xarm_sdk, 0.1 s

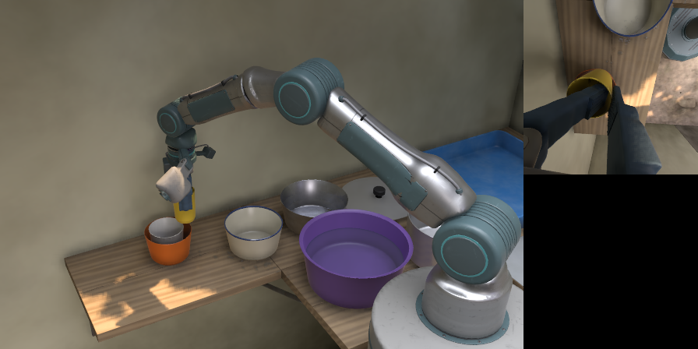R 355 637 978, 4 1 -100, -92 -39 -4, 6. Base. Camera -962 225 1906, 84 14 -52, 16 -99 0
arm.set_servo_cartesian([354.9, 637.4, 977.6, -177.7, -0.2, -67.0])
arm.set_gripper_position(54)
base.move(0.0, 0.0, 0.0)

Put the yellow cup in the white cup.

arm.set_servo_cartesian([356.4, 670.0, 967.8, -177.3, -0.1, -58.0])
arm.set_gripper_position(0)
base.move(0.0, 0.1, 0.0)
